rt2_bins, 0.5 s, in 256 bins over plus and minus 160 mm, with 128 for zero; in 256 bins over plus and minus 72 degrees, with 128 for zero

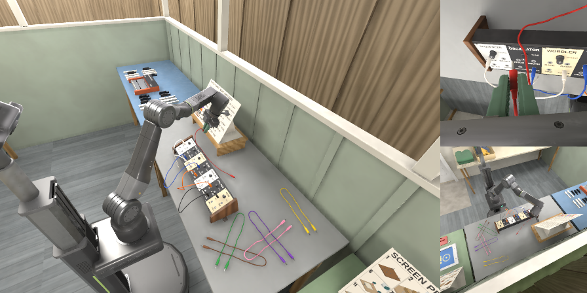R 591 300 245, -31 26 -91, -1 -96 -28, 10. Base. Camera 164 -660 1012, 37 66 -65, 88 -47 2

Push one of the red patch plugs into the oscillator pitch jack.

0 40 154 87 106 137 129 254 128 128 128
